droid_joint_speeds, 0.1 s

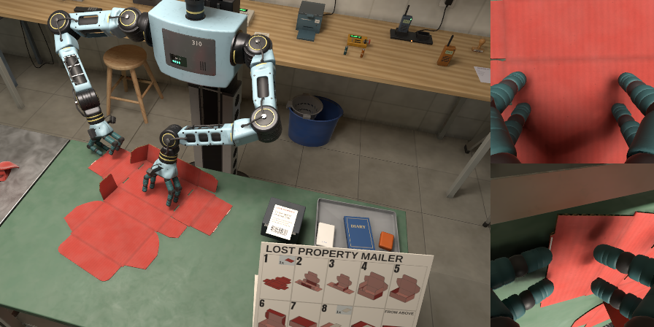R joints 54 82 -91 125 66 -36 -43, 374 -235 827, 28 38 -88, -7 93 37, 33, tips 18 -24 108, 19 25 111, -19 25 111, -19 -26 110. L joints 70 29 -97 103 44 -68 161, 485 38 845, 41 -10 -90, -23 -97 0, 90, tips 19 53 131, 19 -53 131, -19 -54 131, -19 52 132. Torso joints 717. Base. Camera 1155 529 1882, -65 -19 -74, -33 94 5

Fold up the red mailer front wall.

[-0.37, -0.16, 0.18, 0.30, -1.92, -0.53, 2.51, 0.69, -0.001, -0.015, 0.012, 0.000, 0.000, 0.000, 0.000, 0.000, 0.000, 0.000, 0.000, 0.000, 0.00, 0.01, 0.00, 0.00, 0.00, 0.00, 0.00, 0.20, 0.000, 0.000, 0.000, 0.000, 0.000, 0.000, 0.000, 0.000, 0.000, 0.000, 0.000, 0.000, 0.000, 0.000, 0.000, 0.00]
